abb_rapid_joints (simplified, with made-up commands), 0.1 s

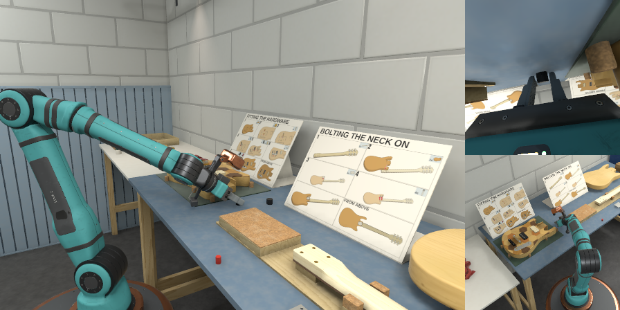R joints 45 -24 139 59 29 -75, 460 -262 17, 78 -18 -60, 23 97 0, 28. Camera -194 -1032 405, 62 76 -22, 77 -63 0
MoveAbsJ [44.6,-24.1,139.0,58.6,29.4,-75.2], v10, fine, tool0;
g_MoveTo 27.7;

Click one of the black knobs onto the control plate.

MoveAbsJ [44.6,-24.1,139.0,58.5,29.4,-75.1], v10, fine, tool0;
g_MoveTo 0.0;
